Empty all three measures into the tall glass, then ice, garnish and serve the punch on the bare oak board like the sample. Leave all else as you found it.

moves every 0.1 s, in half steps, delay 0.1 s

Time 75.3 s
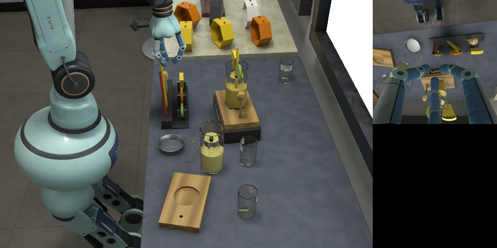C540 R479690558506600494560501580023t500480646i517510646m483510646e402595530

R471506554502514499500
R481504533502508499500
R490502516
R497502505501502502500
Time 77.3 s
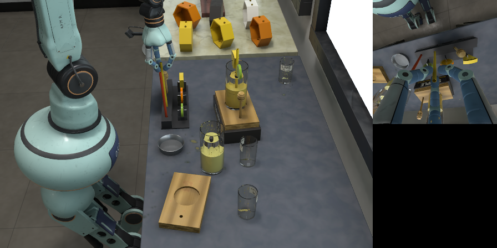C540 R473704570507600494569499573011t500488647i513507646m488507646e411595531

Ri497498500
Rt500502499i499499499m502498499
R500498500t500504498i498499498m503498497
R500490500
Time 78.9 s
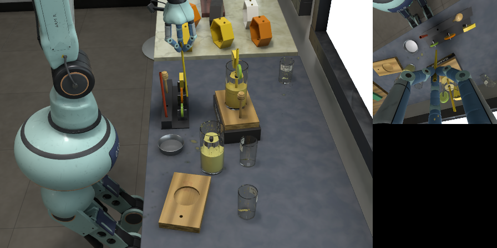C540 R492679556504600497584498555003t500492646i509505645m492506646e410595535

R551474418502526499500
R548472415502526499500
R545472412501526502500
R536474410501526502500
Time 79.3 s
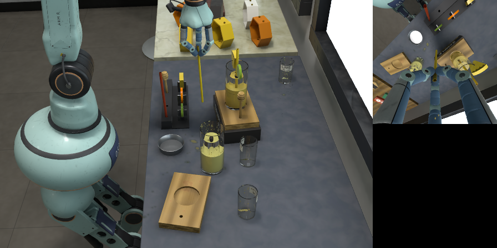C540 R504673538503600498593498537003t500492646i509505645m492506646e418595539

R528474407500526500500
R517474404500526500500
R509476405501526502500
R505482412501524502500
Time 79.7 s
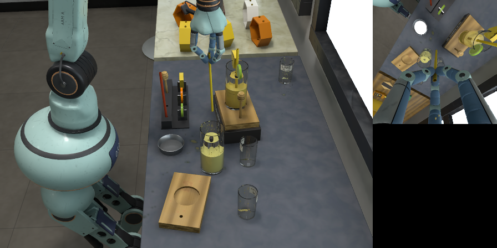C540 R510667518502600500598499518003t500492646i509505645m492505646e427596538

R503492425499520503500
R500504448498514501500
R501512470500508500500t500504498i497497498m504497498
R500514487t500503498m503497498
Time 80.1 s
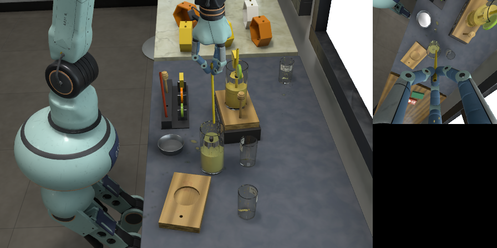C540 R511665502500600500600500503003t500492646i509505645m492505646e432598535

R501512496498500501500i498498499
hold
hold
hold
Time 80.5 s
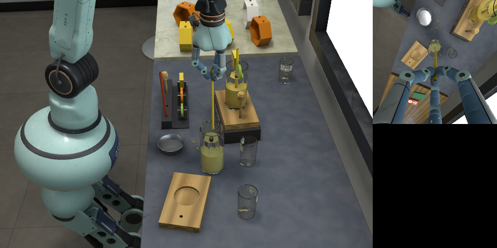C540 R511667500500600500600500502004t500491646i509505645m491505646e433598534

R499504503
R499508503501500502500
R498512501
R498516501499500503500
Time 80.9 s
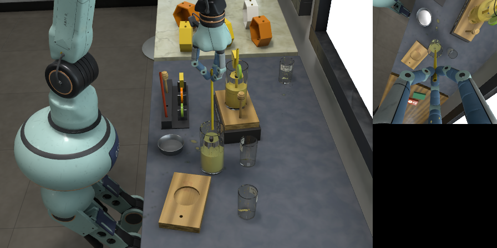C540 R511668500499600500600501502004t500491646i509505645m491505646e433598534

R498520501
R500522500
R500522500
R498522501
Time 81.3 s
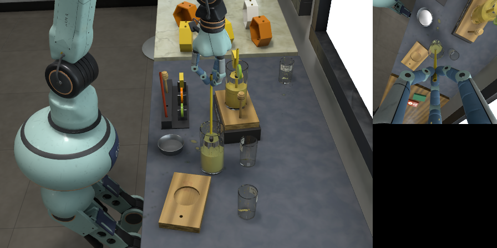C540 R511672500498600499600502502004t500491646i509505645m491505646e434598534

R500520500
R500518500
R500514500
R500508500
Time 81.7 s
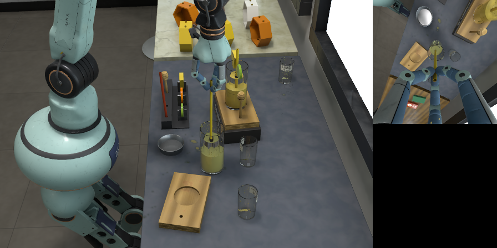C540 R511676500498600499600502502004t500491646i509505645m491505646e435598534

hold
hold
hold
R500506500i497498498m502497499
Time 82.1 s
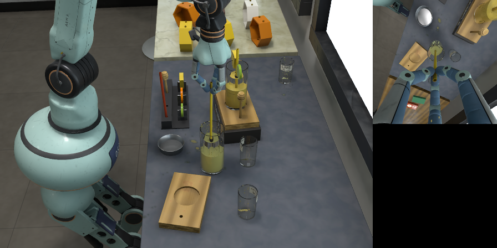C540 R511677500498600499600502502004t500491646i509505645m491505646e435598534

R500514500
R500526500
R500536500
R500546500
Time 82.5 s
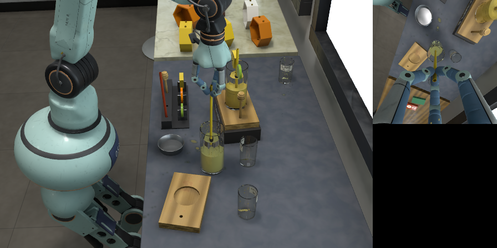C540 R511680500498600499600502502004t500491646i509505645m491505646e435598534

R498552501
R498552501
R500548500
R500542500
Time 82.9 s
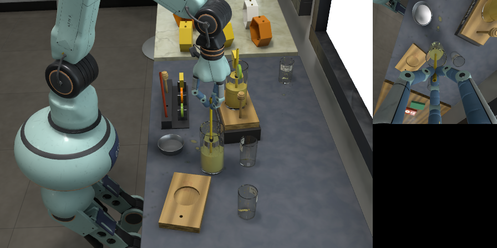C540 R511691500498600499600502502004t500491646i509505645m491505646e438599532

R500534500
R500526500
R500518500
R498512501
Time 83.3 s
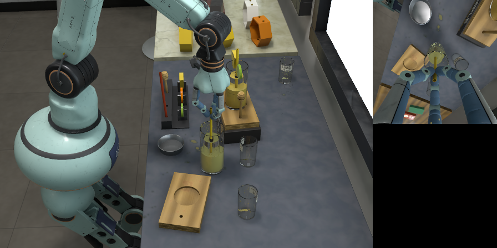C540 R511699500498600500600502502004t500491646i509505645m491505646e441600531

R498508501t500503499i498498499m503498499
Rt500501500i499499500m501499500
Rt500499500i501501500m499501500
Rt500497500i503502500m497502500
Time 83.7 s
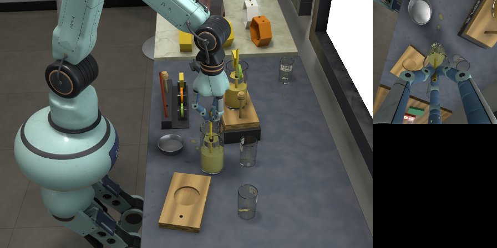C540 R510701500498600500600502502004t500491647i509505645m491505647e441600531

Rt500495500i504502500m496502500
Rt500496500m496502500
Rt500496500
Ri501501501
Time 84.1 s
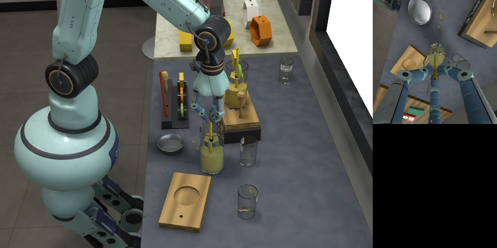C540 R511701500498600500600502502012t500486647i512507645m487507647e441600531

R500498500i501501501
R500490500
R501476502t500495500i505503500m496502500
R501458502
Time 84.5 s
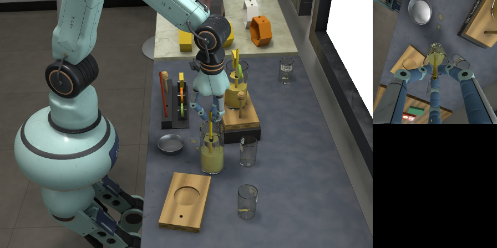C540 R511700500498600500600502502016t500484647i514508646m486508647e441600531

R498444507t500495500i505503500m495503500
R495442525t500489500i509506500m490506500
R492452545
R487468570t500493500
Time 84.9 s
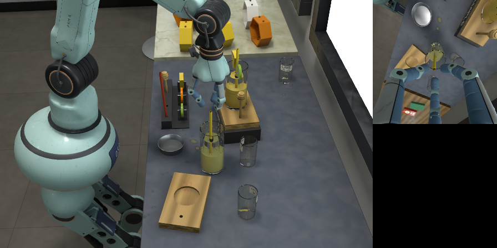C540 R510689503499600499600501502029t500477647i520511646m480511647e436599534

R481486588
R478496600
R479498602i501500500
R479500602
